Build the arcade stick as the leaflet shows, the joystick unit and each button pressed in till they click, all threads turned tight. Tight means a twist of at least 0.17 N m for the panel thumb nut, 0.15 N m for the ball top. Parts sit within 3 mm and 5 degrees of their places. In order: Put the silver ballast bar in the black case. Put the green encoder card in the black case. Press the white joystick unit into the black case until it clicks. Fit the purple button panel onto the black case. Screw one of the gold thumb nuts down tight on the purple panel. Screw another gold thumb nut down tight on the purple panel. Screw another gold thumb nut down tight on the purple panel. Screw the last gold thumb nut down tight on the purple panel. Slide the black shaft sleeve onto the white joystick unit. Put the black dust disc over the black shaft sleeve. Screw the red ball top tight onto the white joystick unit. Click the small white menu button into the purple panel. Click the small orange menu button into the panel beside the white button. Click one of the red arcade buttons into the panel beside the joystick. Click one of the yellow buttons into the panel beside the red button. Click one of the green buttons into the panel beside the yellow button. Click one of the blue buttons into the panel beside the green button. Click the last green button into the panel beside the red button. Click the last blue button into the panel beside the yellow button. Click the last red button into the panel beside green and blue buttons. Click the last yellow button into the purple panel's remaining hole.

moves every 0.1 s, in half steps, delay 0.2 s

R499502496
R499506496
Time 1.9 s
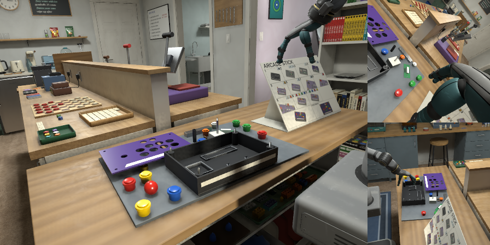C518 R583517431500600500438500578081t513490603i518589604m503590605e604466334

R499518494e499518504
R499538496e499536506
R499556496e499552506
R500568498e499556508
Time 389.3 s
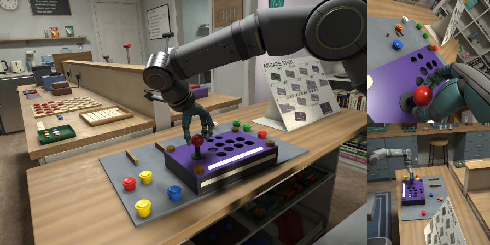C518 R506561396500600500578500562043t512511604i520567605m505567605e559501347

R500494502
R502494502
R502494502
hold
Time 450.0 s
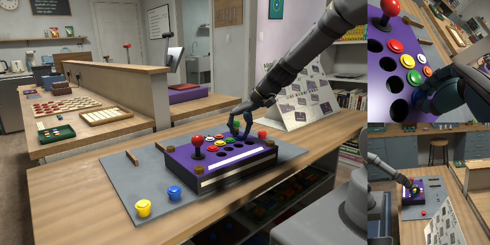C518 R541570422499600501415499552016t513524605i520554605m505552603e589483347

R506492497498502498500t500495499i500506500m501510504
R506466501t500488499i500512500m501518504
R509444519498506498500t500484499i500513500m501523504
R513434543500508500500t500490500m500512500
R521456582500514500500t500496500m499501499
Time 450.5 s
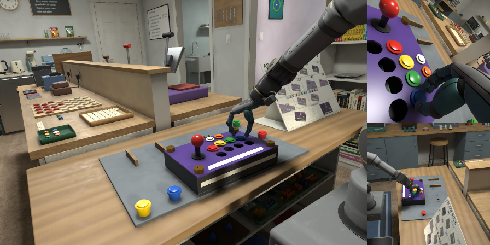C518 R541567422500600500415500553033t513517604i520561605m506564606e588483346

R526482617500516500500m499496499
R531506645500520500500
R532516657500520500500
R533520661502520500500
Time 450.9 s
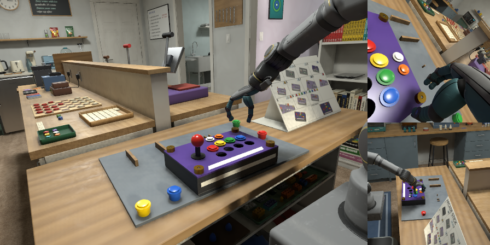C518 R544561438500600500420500560045t513511604i520567605m505569606e591484356

R533522663502520500500
R533522663502522500500
R531524661502522500500
R529528651502520500500
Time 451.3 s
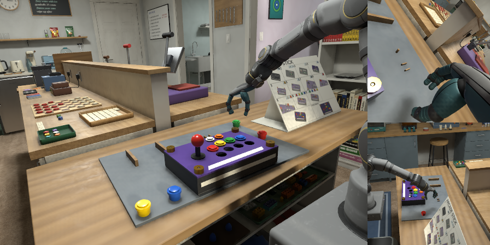C518 R548563463500600499427501568045t513511604i520567605m505568606e593493376

R527534633502518500500
R521542596502514500500
R513548559504510499500
R506538527
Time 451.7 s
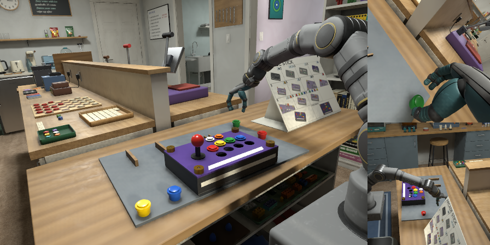C518 R552567484500600499433501574045t513511604i520567605m505568606e591505390

hold
hold
hold
hold
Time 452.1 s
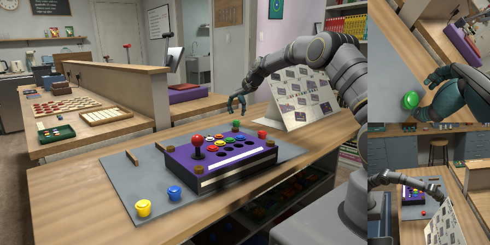C518 R553572489501600500436500577045t513511604i520567605m505568606e590512395

hold
R502524498
R500546498t500503500i500497500m500497499
R500560498498500502500t500509500i500492500m500491499
R500556498t500502500i500499500m500499499
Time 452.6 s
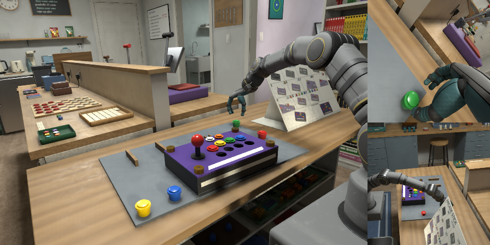C518 R553574489500600500436500577045t513511604i520567605m505568606e590513396

R502538498t500506500i500498500m500498500
Rt500502500i500496500m500497500
Rt500503500i500495500
Rt500503500i500495500m500496500
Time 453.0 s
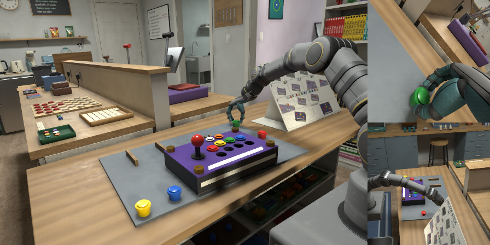C518 R552581489500600500436500577036t513515604i520564605m505564605e590515397

Rt500499500i500499500m500496500
Rt500503500i500498500m500499500
Rt501508499i499496499m500498499
Rt501513498i499494499m500497499
R504486497500502500500m500496499
R503458495500504500500t501513497i499493498m500494498
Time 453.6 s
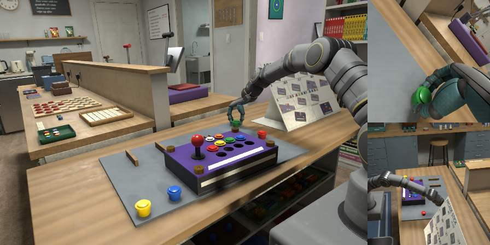C518 R552582489500600500436500577030t513517604i520559606m505560605e590515397

R497428480500514500500
R487408453500526500500
R473412417500540500500
R464434382500548500500
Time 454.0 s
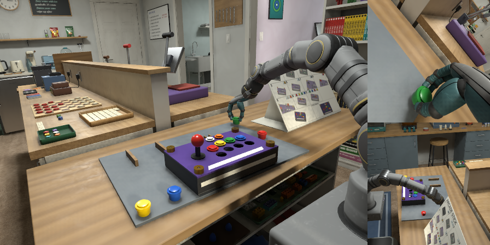C518 R552577489500600500437500578028t513519604i520559605m505560605e590512395

R458456359500554500500
R456472345500556500500
R453478339500556500500
R453482337500556500500
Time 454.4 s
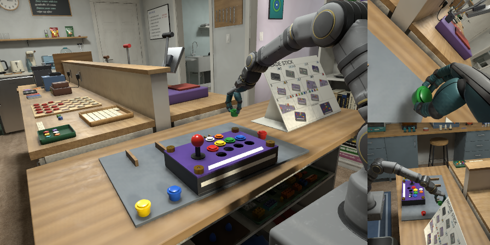C518 R546565470500600500461500592028t513519604i520559605m505560605e582492373

R451482338498554500500
R451482340500556500500
R451482342500556500500
R451482342502556500500
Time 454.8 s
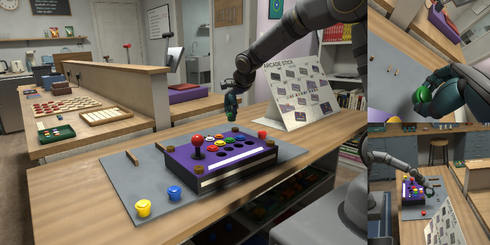C518 R538562445500600500489500599028t513519604i520559605m505560605e581485353

R451480342500556498500
R449480342500556498500
R452492349500554498500
R459512365500550498500
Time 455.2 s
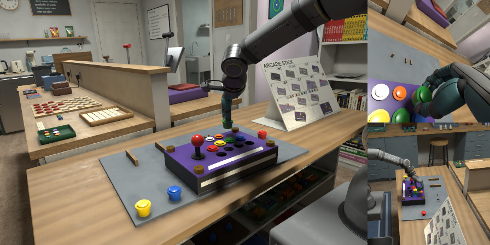C518 R530559420499600500519500598028t513519604i520559605m505560605e585483346

R469534393500542498500
R481552430500532498500
R490550463500520498500
R498536484
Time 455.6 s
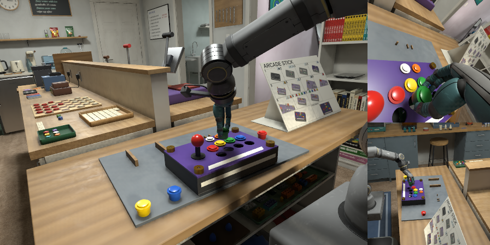C518 R523560400499600500544500590028t513519604i520559605m505560605e581484345

hold
hold
hold
hold
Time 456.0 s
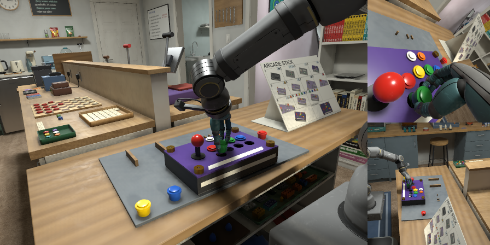C518 R522566397500600500550500587028t513519604i520559605m505560605e578484345

R502510502
R500520502t500509498i500495499m500496499
R500528502t500503500i500498500m500499500
R502530500t500499500i500501500m500501500
R502524500t500499500i500502500m500501500
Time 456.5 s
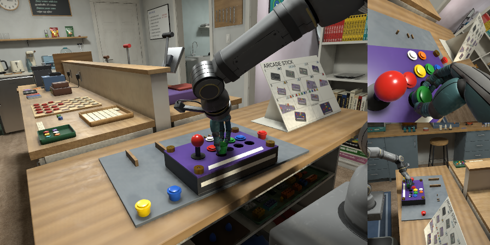C518 R522567397500600500550500587028t513519604i520559605m505560605e577485346

Rt500499500i500502500m500502500
Rt500498500i500502500m500503500
R504502499
Ri500502500m500501500
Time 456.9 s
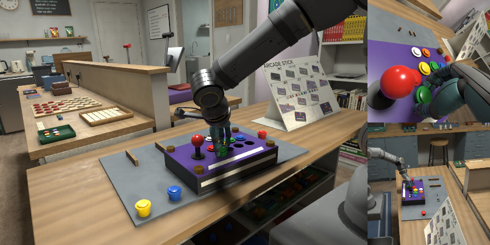C518 R522571397500600500550500587032t512517605i520561605m505562605e575485346

hold
Ri500502500
Rm500501500
R502496500
R502486500
R502482500t500505500i500494500m500494500
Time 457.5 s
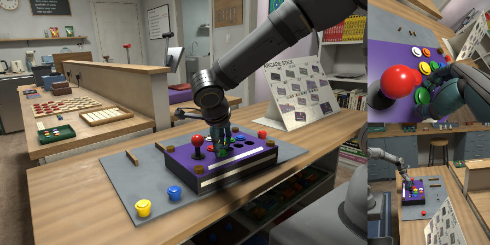C518 R522571397500600500550500587036t512515605i520564605m505564605e575485346

R504482499i500489500m500489500
R504488499t500505500i500495500
Rt500504500i500494500m500495500
Rt500504500m500498500
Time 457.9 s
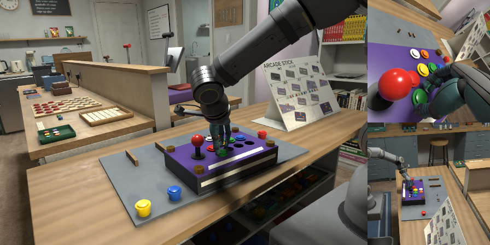C518 R522568397500600500550500587026t512519605i520557605m505557605e577485346

Rt500504500
Rm500498500
R502504498t501506498i499496499m500497499
R502510498t500501500i500499500m500499500
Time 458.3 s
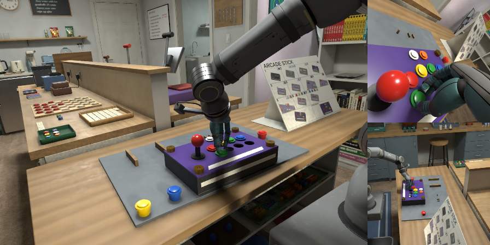C518 R522568397500600500550500587018t513523605i520554605m505554605e577484346

R502516498i500501500m500501500
R504520499
R504522499
R504524499
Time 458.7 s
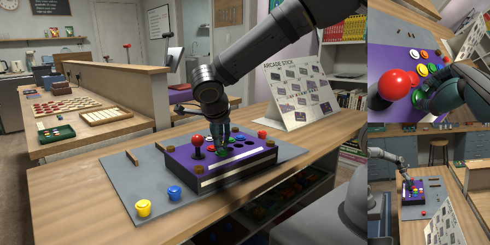C518 R522569397500600500550500587015t513525604i520553605m505552604e576485346

Rt500501500m500502502
hold
Rm501504504
Rm501504505
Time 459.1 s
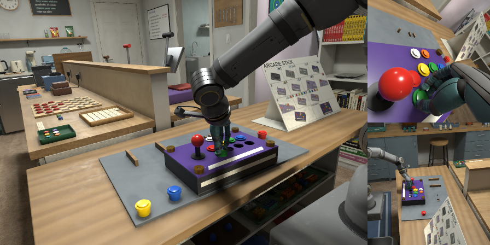C518 R522570398500600501550499587016t513524605i520554605m505551602e575485346

Rt500502500m501505505
R502514498t500499500i500503500m500509506
R501492496t500492499i500509500m500517505
R501466496498498500500t500485499i500513500m500525504
R495428491498490502500m500527503
R483396482498482502500t500493500m500508499
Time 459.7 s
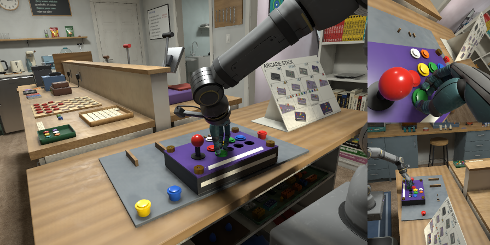C518 R522569397500600500550500587032t513518604i520561605m506564607e576485346

R457402458500470502500m500496499
R430428438500462500500m500492499
R404468418500458500500
R391502408500456500500
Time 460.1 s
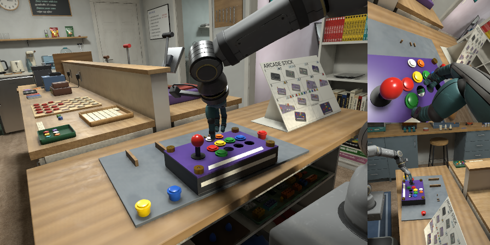C518 R516554393500600500538500593046t513510604i520567605m506570606e582483344

R388532404500458500500
R395552409500460500500
R415574424498464502500
R437590443498470502500
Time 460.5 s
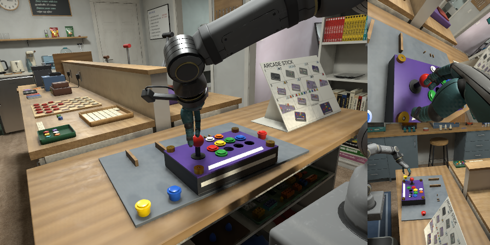C518 R501555380500600500518500598045t513511604i520567605m505568606e576485343

R464590465498478502500
R483578480500484502500
R497550492
R501526496
